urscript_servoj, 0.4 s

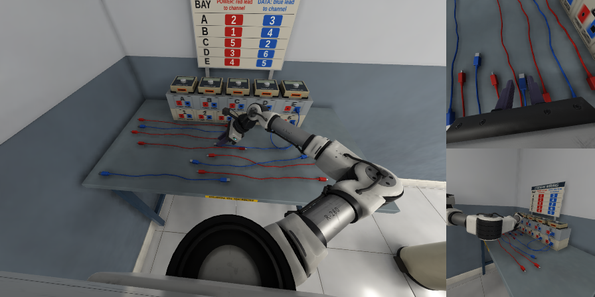R joints 64 88 -93 108 -62 60 -52, 717 62 37, 3 64 -77, 100 -4 0, 28. Torso joints 607. Base. Head 5 50. Camera 247 7 544, 64 6 -76, 9 -100 0
servoj([1.1159, 1.5412, -1.6244, 1.8897, -1.0822, 1.0474, -0.9092])
rq_move(190)
set_torso([0.607])
set_base([0.000, 0.000, 0.0000])
set_head([0.0877, 0.8709])

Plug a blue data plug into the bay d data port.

servoj([1.1291, 1.5395, -1.6453, 1.9101, -1.1108, 1.0053, -0.8669])
set_base([0.000, 0.000, 0.0003])
